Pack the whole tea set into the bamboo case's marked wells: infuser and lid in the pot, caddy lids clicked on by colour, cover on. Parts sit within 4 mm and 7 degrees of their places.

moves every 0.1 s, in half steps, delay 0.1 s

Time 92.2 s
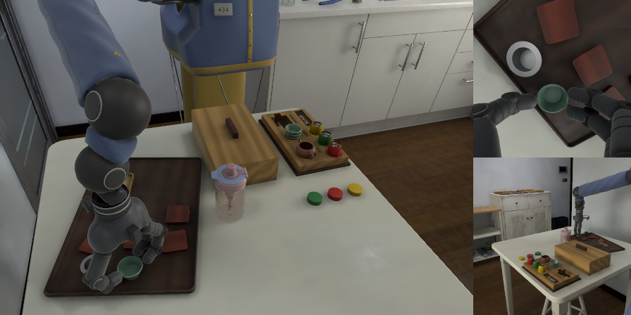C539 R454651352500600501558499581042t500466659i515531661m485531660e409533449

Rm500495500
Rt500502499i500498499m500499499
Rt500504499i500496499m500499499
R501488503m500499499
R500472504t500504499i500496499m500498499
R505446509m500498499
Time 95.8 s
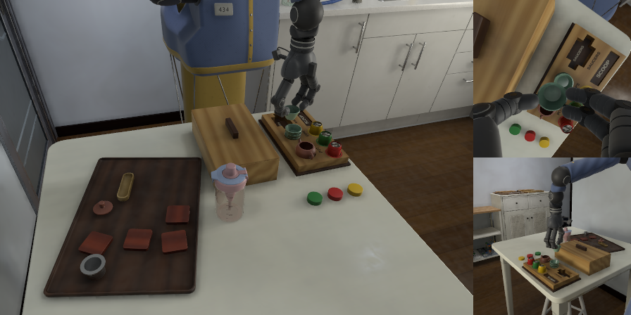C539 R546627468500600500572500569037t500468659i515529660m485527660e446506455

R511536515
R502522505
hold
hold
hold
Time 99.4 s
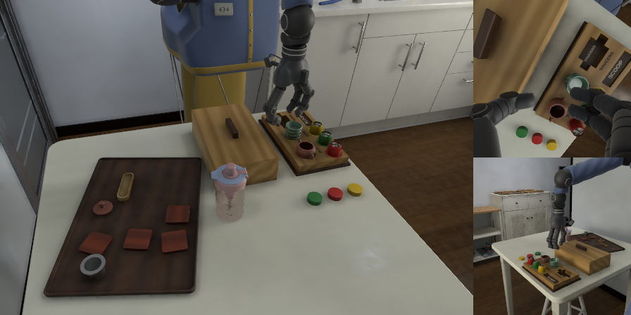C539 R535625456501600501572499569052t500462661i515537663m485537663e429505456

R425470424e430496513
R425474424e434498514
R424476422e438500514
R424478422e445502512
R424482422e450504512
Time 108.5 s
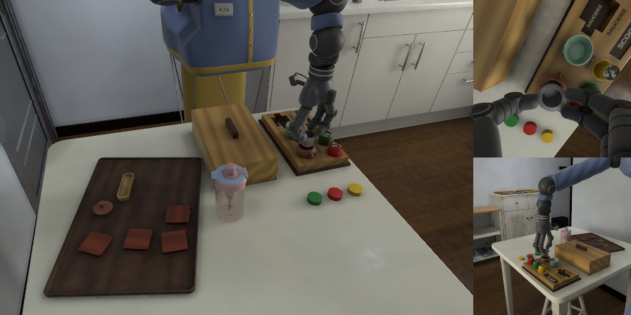C539 R556636450500600500572500569034t500469659i515527660m485525660e454510454

R501510503
R501510503
R501512503
R501516503
R501518503
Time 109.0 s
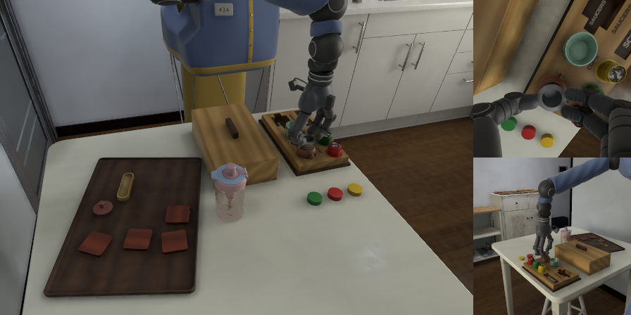C539 R556640450500600500572500569034t500469659i515527660m485525660e454513453

R501518503
R501516503
R501510503
hold
hold
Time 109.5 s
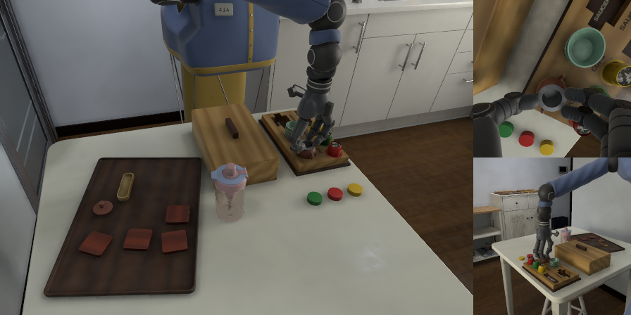C539 R556644450500600500572500569034t500469659i515527660m485525660e455515452

R501498503
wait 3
Rt500501500i500498500m500498500
Rt500501500i500499500m500499500
Rt500498500i500502500m500502500
Rt500497500i500504500m500504500
Rt500495500i500505500m500505500
Rt500495500i500506500m500508500
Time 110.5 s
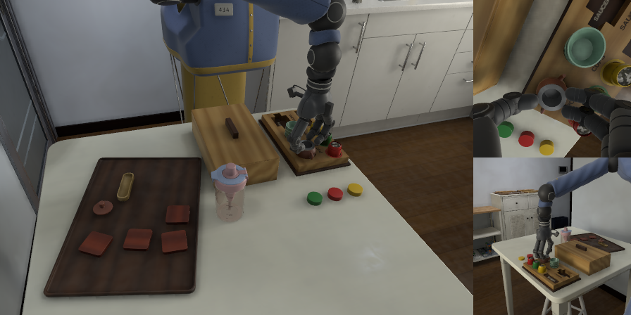C539 R556644450500600500572500569040t500466659i515530660m485528660e455515452

Rt500497500
Rm500505500
R499488502
R497472501t500501500e493484506
R483454493500498500500i500501501m500501501e477472510
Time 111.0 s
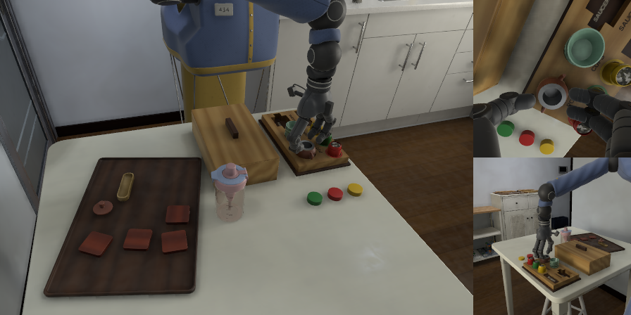C539 R555641450500600500572500569048t500463659i515534660m485534660e454513453

R461438484500492500500e454464513
R435434474500486500500e429462514
R418442469500482500500e416468516
R407454462499478502500e412474516
R404460461499476502500e413480517
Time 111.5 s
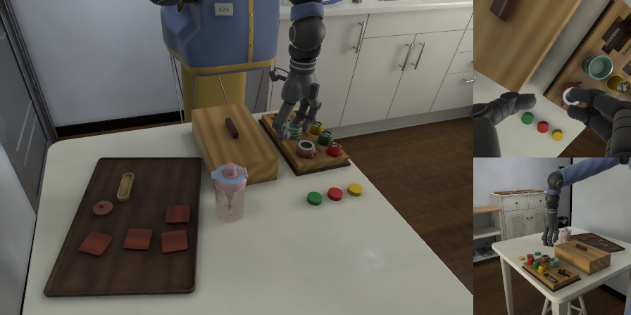C539 R535626441501600499560500580048t500464659i515535661m485535661e435504457

R402466460499474502500e413482518
R400472459501472503500e414486519
R400474459501472503500e418490521
R400480459499470502500e420494521
R398484459499470502500e422498522
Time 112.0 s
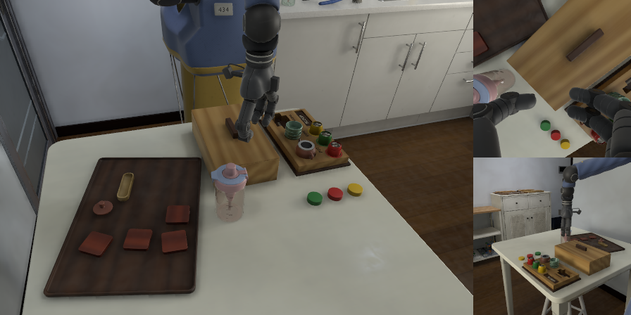C539 R508620430501600500537500593048t500464659i515535661m485535661e411499463

R398488459499468502500e426502524
R399492457499468502500e428504523
R399496457499468502500e433506522
R398500459499468502500e435510521
R398506459497468501500e437514522
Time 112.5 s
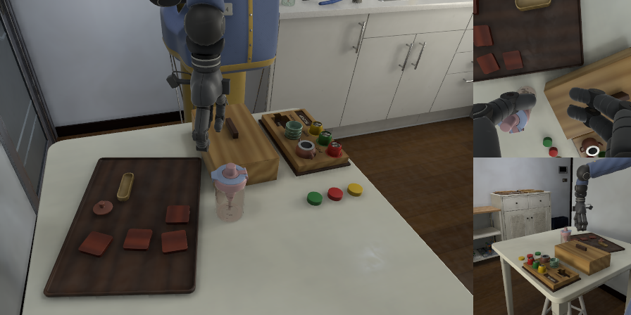C539 R480619418501600501508499600048t500464659i515535661m485535661e391500470

R398510459497470501500e434532514
R398514459499470502500e432550507
R398520459499470502500e440544510
R400524459498472504500e452532513
R404526461498474504500e458526513
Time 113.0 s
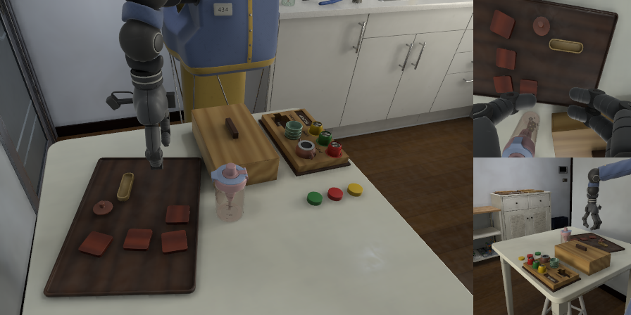C539 R455624407501600501483499598048t500464659i515535661m485535661e373509474

R404530461497474501500
R406538462497476501500e453554505
R409548463499480502500e460560499
R426556470499484502500
R446558480497488501500e476554495
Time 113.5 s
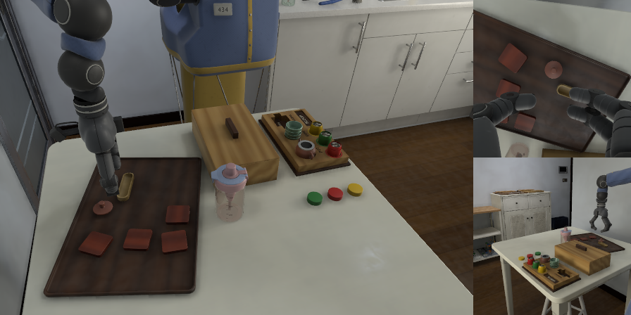C539 R431637397501600501463499593048t500464659i515535661m485535661e362520476

R470550490497494501500e480556492
R486538497e491540490
R497522501e501520492
Re502510494
R503498503
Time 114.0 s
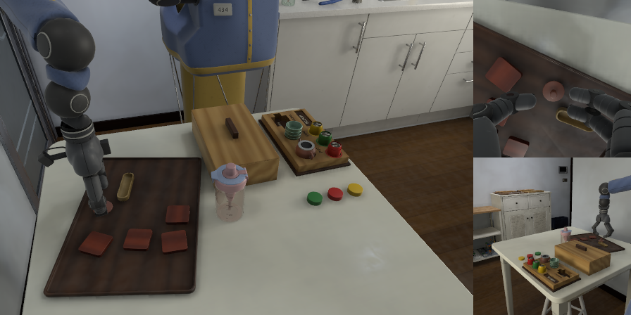C539 R426646395500600500460500592048t500464659i515535661m485535661e359528475

hold
hold
R503508503
R502520505
R502530505
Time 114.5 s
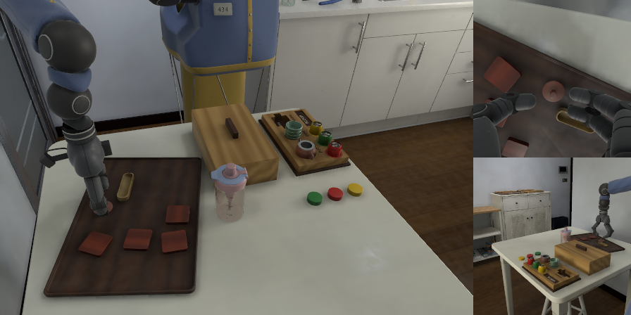C539 R426648395500600500460500592048t500464659i515535661m485535661e359529475

R503534503t500504500i500496499m500496499e500532489
R503530503t500501500i500498500m500499500e503530488
R501518503t500502499i500497499m500498499e504520491
R501506503t500502499i500499499
Rt500504499i500498499m500498499
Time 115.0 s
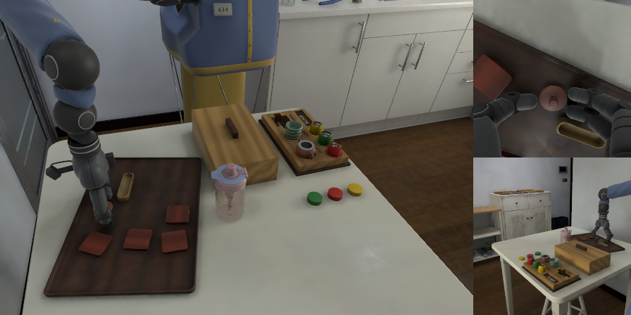C539 R427656396500600500460500592043t500467658i515532660m485533660e359534473

Rt500502500i500498500m500498500
Rt500502500i500499500
Rt500502500i500497500m500497500
Rt500504500i500495500m500495500
hold
Rt500498500i500501500m500495500
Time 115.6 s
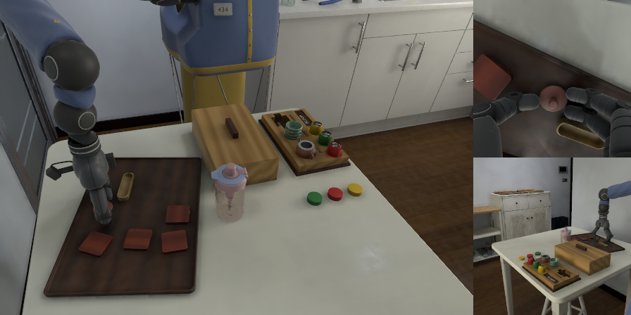C539 R427655395500600500460500592035t500471659i515529660m485528660e359534473

Rm500495500
Rt500500499i500499500m500500499
Rt500503499i500496499m500500499
R501494503
R501480503i500498499
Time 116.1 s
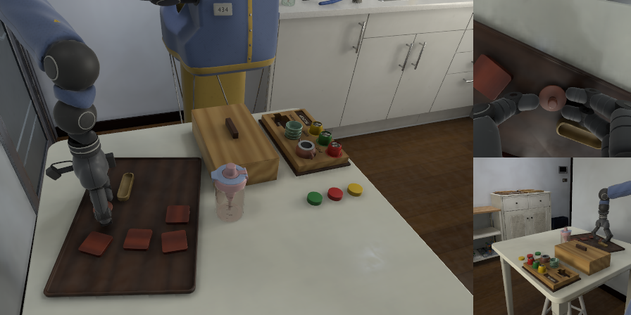C539 R427655395500600500460500592035t500470658i515529660m485526659e359534474

R507464505m500499500
R523444512499504502500t500502500i500498500m500498500
R542432519500508500500
R562428527500510500500t500503500i500497500e524466495
R577434533502514501500t500503499i500497499
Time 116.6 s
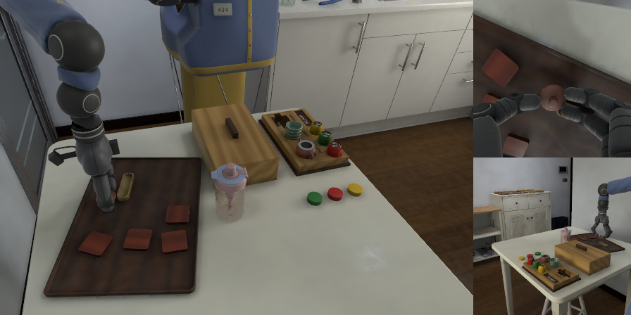C539 R433643398500600500464501593033t500471658i515528660m485525660e361528474

R584440536502516501500m500498499
R588448538502518501500
R589454541500520500500e540478482
R593456542501522498500e544474481
R595458543501522498500e550476479
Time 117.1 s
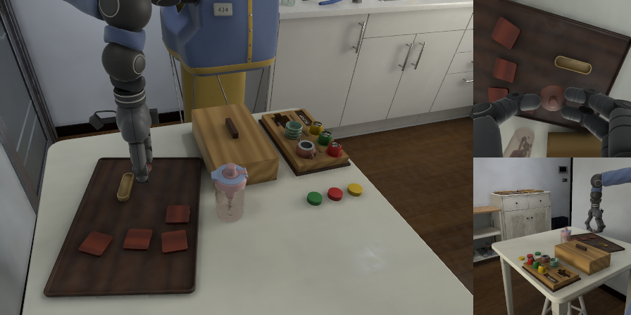C539 R455630408499600499480500598033t500471658i515528660m485525660e371520470

R596462541503522499500e559462483
R596468541503522499500e566452486
R597470544500524500500e564460485
R599474544500526500500e562478480
R597478544501526498500e561490477
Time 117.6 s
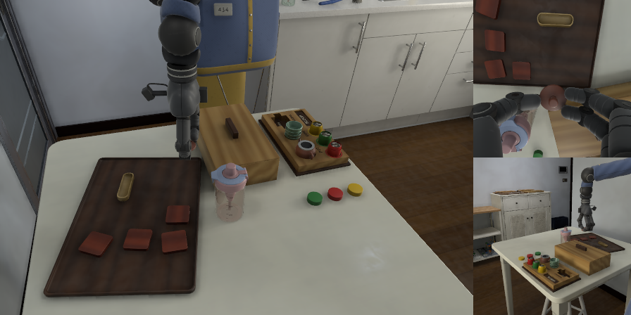C539 R484620420499600500504500600033t500471658i515528660m485525660e389509466

R597484544501526498500e564494476
R599488544501526498500e568494476
R601492543501526498500e574492478
R601496543501524498500e583474488
R599502544501524498500e585474492
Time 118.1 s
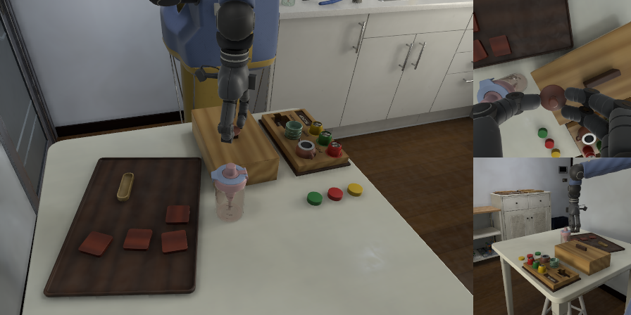C539 R507618430500600500526500597033t500471658i515528660m485525660e410504461

R598504546501524498500e581492486
R597510544501524498500e579510480
R597516542501522498500e582516479
R597520542501520498500e584520480
R595524543500520500500e586524481
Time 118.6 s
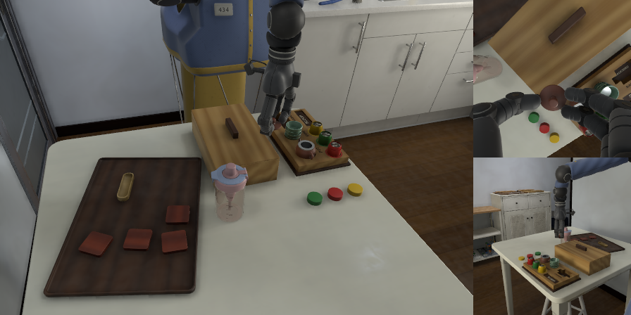C539 R534622441500600500546500589033t500471658i515528660m485525660e433504457

R589534542500518500500e583530482
R582544538501516498500e576536483
R562550527499510497500
R538552518499506497500
R518542509
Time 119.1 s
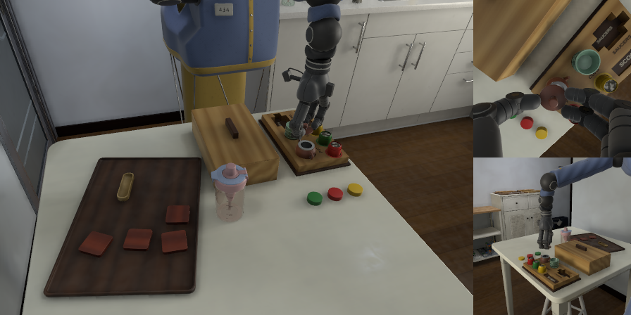C539 R554633449499600500558500581033t500471658i515528660m485525660e452512453

R504530506
R500512504500500500500
R501502503
hold
hold
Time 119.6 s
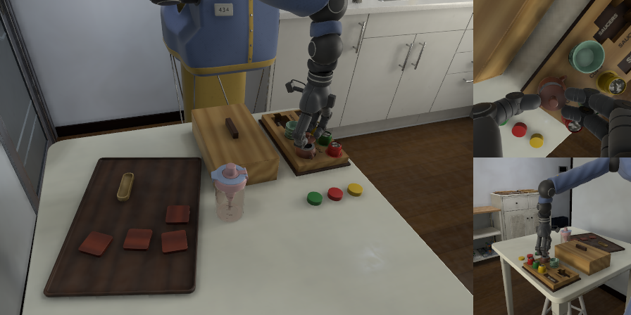C539 R555639450500600500559500581033t500471658i515528660m485525660e453515452

hold
hold
R503504499508500512500
R503510497515500521500
R506512500514500519500
R502510501
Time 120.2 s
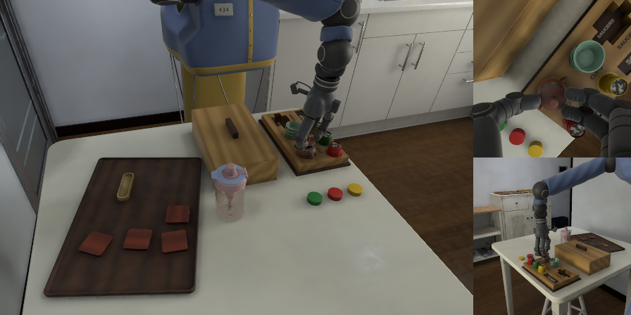C539 R556641450489599509559499581033t500471658i515528660m485525660e462516452

R500506500
R503502499496500498500
R504502502492500493500e482500497
R500502504488500487500
R496500505489500485500
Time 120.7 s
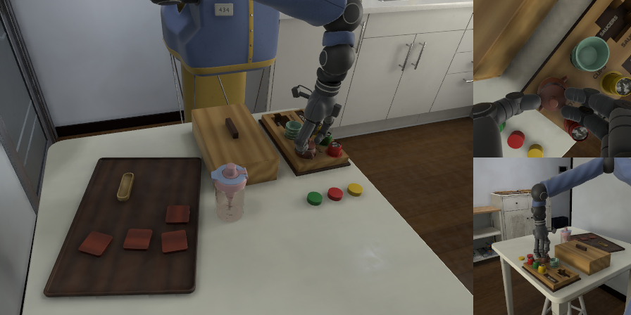C539 R556643449494600504559500581033t500471658i515528660m485525660e459516452

R496500505492500488500
R498500504496500494500
hold
hold
hold
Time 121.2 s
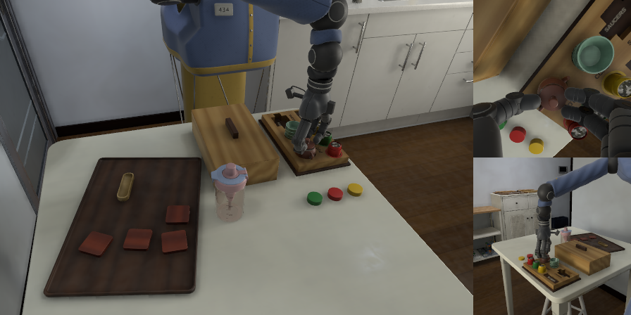C539 R555643450499600500559500581033t500471658i515528660m485525660e455517451

hold
hold
Rt500501500i500498500
Rt500501500i500499500m500499500
Rt500498500i500502500m500502500
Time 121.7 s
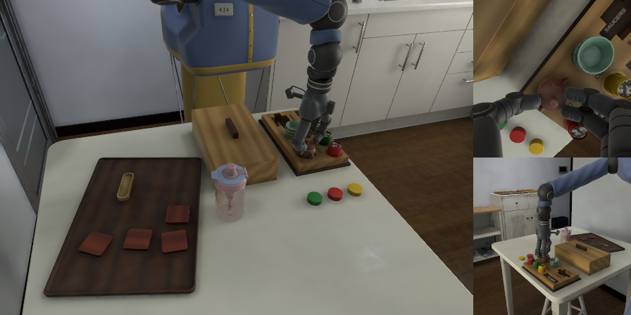C539 R555643450499600501559500581033t500471659i515528660m485525660e455517451

Rt500497500i500503500m500503500
Rt500495500i500505500m500505500
Rt500495500m500507500
Ri500503500
hold
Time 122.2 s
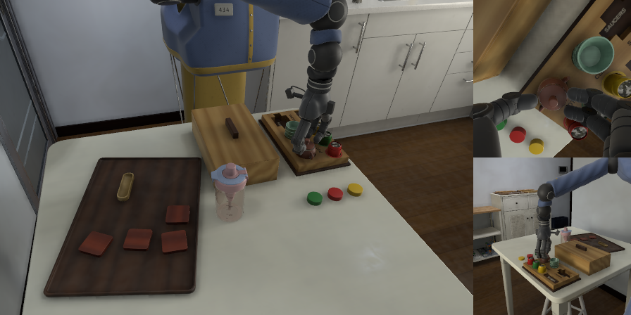C539 R555643450499600501559500581045t500465659i515533660m485533660e455517451

R501488503
R499472502
R491450494t500496505i500504505m500504505
R478428485498496499500e466460514
R459420473500494500500i500503503e449454518
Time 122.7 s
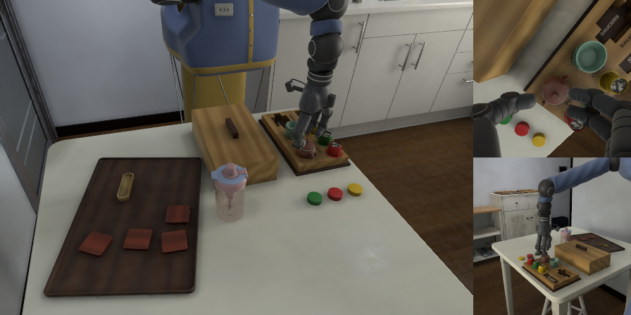C539 R553634448500600500558500581052t500462662i515536664m485536664e450511453

R441424459500492500500t500499501m500501501e437460517
R427440446500490500500e428472514
R419454439500488500500e426478513
R415466438499486502500
R415474438499484502500
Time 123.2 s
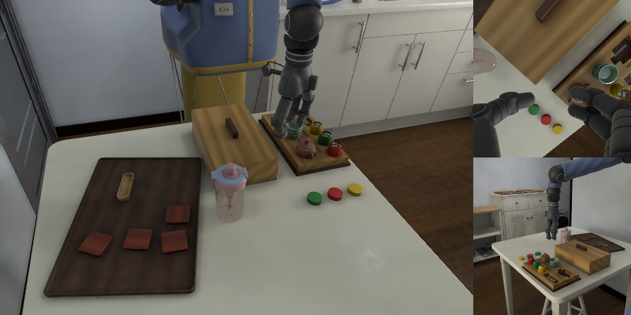C539 R531619432500600500548500588053t500461663i515537664m485537665e431503458

R413480439499484502500
R412484436499484502500e437498511
R410488435499484502500e443496513
R412490436499484502500e445500512
R412494436497484501500e449504509
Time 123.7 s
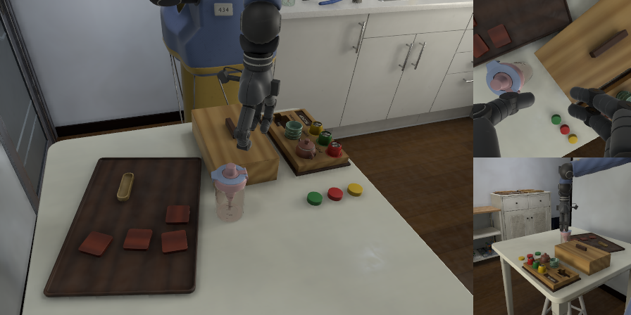C539 R509616416500600501536499593053t500461663i515537664m485537665e413502461

R412494436497484501500e453506509
R412496436499484502500e458508509
R412500436499482502500e463510506
R412502436497482501500e465510505
R412504436497484501500e471512503
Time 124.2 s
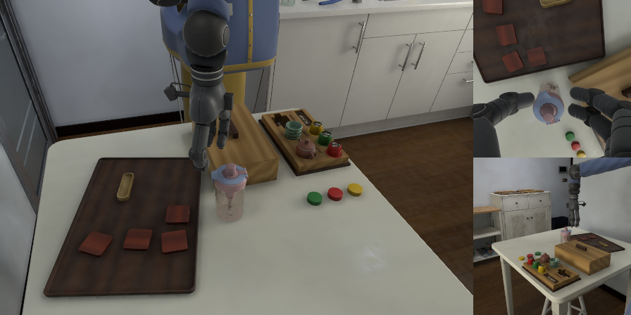C539 R485616398501600501520499598053t500461663i515537664m485537665e401503464

R412512436497486501500e474516500
R413520437497486501500e480520496
R416532440497486501500e481528492
R421544444497488501500e478548485
R432562451499490502500e479566476
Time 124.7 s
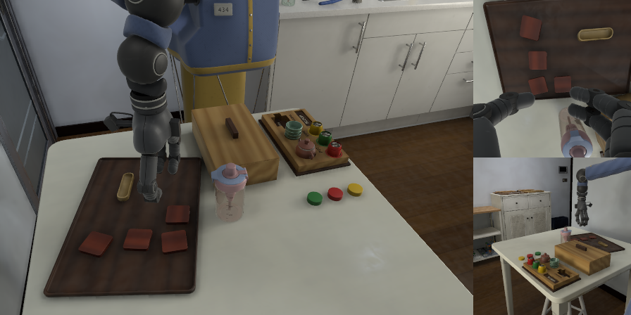C539 R462624381501600501507499600053t500461663i515537664m485537665e394509463

R443578460499492502500e483572474
R459584473e483580474
R477578487497498501500e485572479
R491562496
R500540500
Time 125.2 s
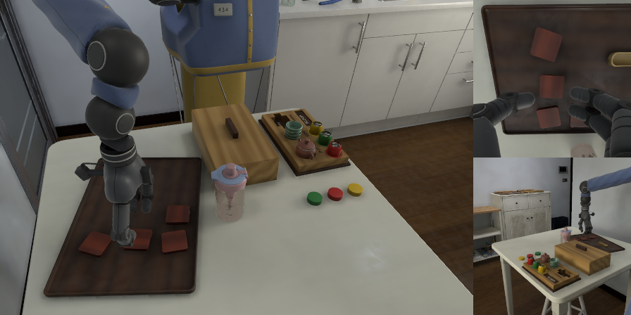C539 R452645373500600501503499600053t500461663i515537664m485537665e390526458

R503522503
R501508503
hold
hold
hold
R503504503
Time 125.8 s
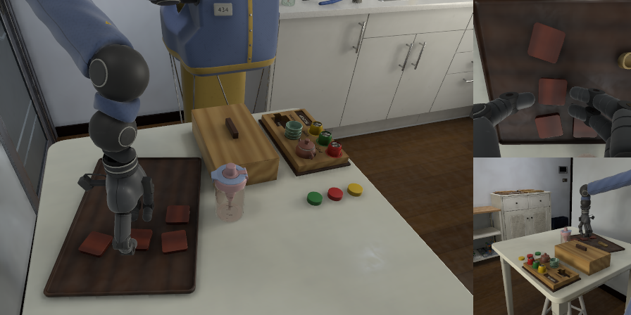C539 R452648373500600500503500600053t500461663i515537664m485537665e390528457

R502514505
R500522504e497532492
R501524503e490544492
R501520503
R501512503
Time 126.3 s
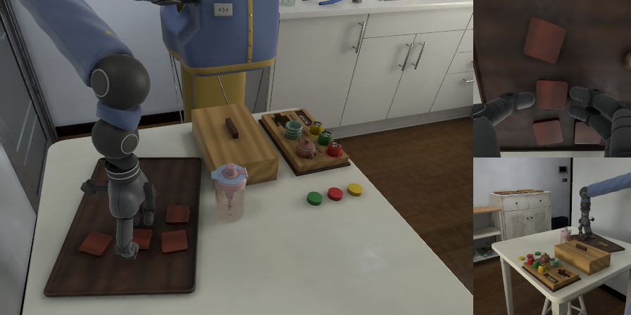C539 R452653374500600500503500600053t500461663i515537664m485537665e388534456

R501502503
R501498503
hold
Rt500503497i500496496m500496496
Rt500506495m500495495
Ri500496496
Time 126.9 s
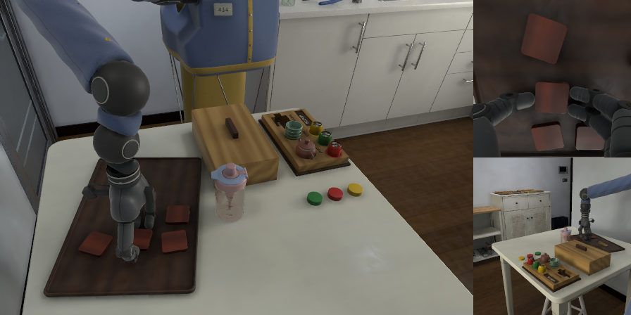C539 R452655374500600500503500600050t500462662i515535663m485535663e388534456

Rt500499501i500501500m500501500
Rt500499503i500500501m500500502
Rt500500503i500500501m500500501
Rt500502500i500498499m500498499
Rt500503498i500498498m500498498
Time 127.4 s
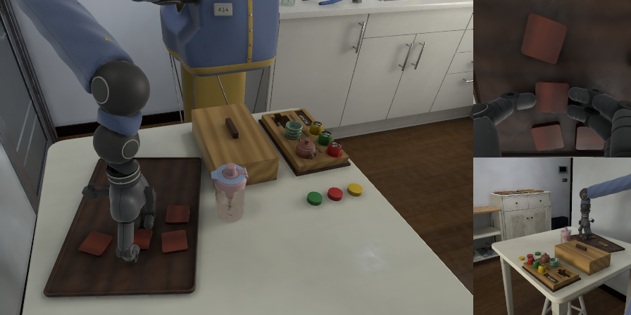C539 R452655374500600500503500600045t500465660i515533660m485533660e388534456

R501498503
Rt500504496i500497499m500497499
Rt500503497
R501496503
R501482503
R504462506498502499500
R515436521498504499500
R527422539500508500500
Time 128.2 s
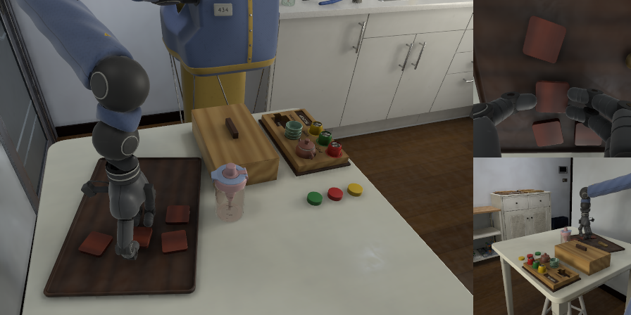C539 R453650374500600500504500600045t500465659i515532660m485533660e387531458

R544424557502514501500t500504499i500497499m500496499
R555436572502518501500i500496499e498472510
R564452582502520501500e499478508
R566462587503522499500t500505498e500486504
R568472588503524499500e509476506
